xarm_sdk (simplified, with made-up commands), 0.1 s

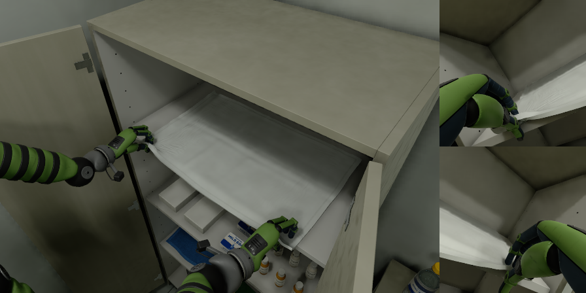R 605 -254 1225, 65 -13 -75, 73 -16 66, 32, tips 15 18 147, 24 65 144, 6 66 144. L 606 260 1228, 65 14 -75, -73 -15 -67, 9, tips 16 -34 147, 22 -56 142, 6 -58 142. Camera 209 -428 1924, 54 50 -68, 66 -75 -3
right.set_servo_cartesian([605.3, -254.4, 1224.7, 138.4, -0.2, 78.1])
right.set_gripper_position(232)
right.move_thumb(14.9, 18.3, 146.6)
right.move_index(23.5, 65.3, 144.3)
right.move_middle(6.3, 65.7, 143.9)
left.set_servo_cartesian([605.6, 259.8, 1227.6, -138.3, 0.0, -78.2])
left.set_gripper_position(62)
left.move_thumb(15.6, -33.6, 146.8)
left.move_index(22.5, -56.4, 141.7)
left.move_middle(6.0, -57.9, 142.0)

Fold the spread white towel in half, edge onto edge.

right.set_servo_cartesian([605.4, -256.3, 1227.2, 137.0, 0.1, 78.1])
right.set_gripper_position(161)
right.move_thumb(14.9, 23.4, 146.6)
right.move_index(23.5, 58.7, 144.3)
right.move_middle(6.3, 60.2, 144.1)
left.set_servo_cartesian([605.8, 261.3, 1229.1, -137.1, 0.1, -78.2])
left.set_gripper_position(0)
left.move_thumb(15.7, -34.8, 146.6)
left.move_index(22.1, -50.5, 141.4)
left.move_middle(6.0, -54.2, 141.8)
